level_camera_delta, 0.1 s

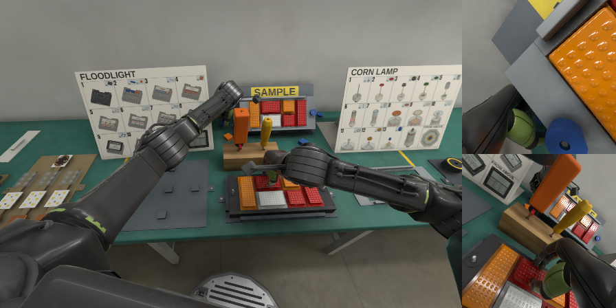R 115 451 306, -2 100 2, -5 -2 100, 22, tips 15 28 124, 23 65 125, 6 65 125, -10 40 66, -21 39 60. L -31 496 630, -14 99 -4, 18 -1 -98, 25, tips 15 -19 125, 16 -75 126, 6 -43 74, -10 -40 66, -21 -39 60. Base. Head 12 48. Camera 509, 0 75 67, 100 0 0

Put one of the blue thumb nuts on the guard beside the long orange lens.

R500504498500500500507t498493501i500500500m500500500r500500500l500500500 L499499499500500500499t500500500i499500500m500500500l500500499
